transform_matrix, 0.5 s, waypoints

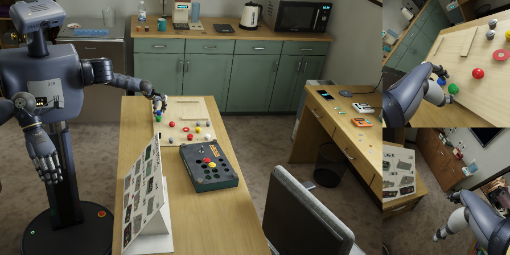R 499 -35 352, 0 0 -100, 97 26 0, 96, tips 15 -12 123, 21 106 124, 4 106 125, -13 107 122, -28 104 102. L -152 577 71, 1 0 -100, 54 -84 0, 47, tips 15 -15 125, 24 -78 125, 7 -78 125, -10 -40 66, -21 -39 59. Base. Camera 1470 -32 1130, -74 38 -55, 41 91 7
right matrix: -0.260 0.966 0.004 0.499 0.966 0.260 0.001 -0.035 0.000 0.004 -1.000 0.352; gripper: 0.096; thumb: 0.015 -0.012 0.123; index: 0.021 0.106 0.124; middle: 0.004 0.106 0.125; ring: -0.013 0.107 0.122; little: -0.028 0.104 0.102
left matrix: 0.843 0.538 0.006 -0.152 0.538 -0.843 -0.001 0.577 0.005 0.004 -1.000 0.071; gripper: 0.047; thumb: 0.015 -0.015 0.125; index: 0.024 -0.078 0.125; middle: 0.007 -0.078 0.125; ring: -0.010 -0.040 0.066; little: -0.021 -0.039 0.059
base: 0.000 0.000 0.000

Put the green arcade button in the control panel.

right matrix: -0.260 0.966 0.004 0.500 0.966 0.260 0.000 -0.034 -0.001 0.004 -1.000 0.352
left matrix: 0.842 0.539 0.001 -0.158 0.539 -0.842 0.000 0.575 0.001 0.000 -1.000 0.059; thumb: 0.015 -0.016 0.125
base: 0.000 0.000 0.001
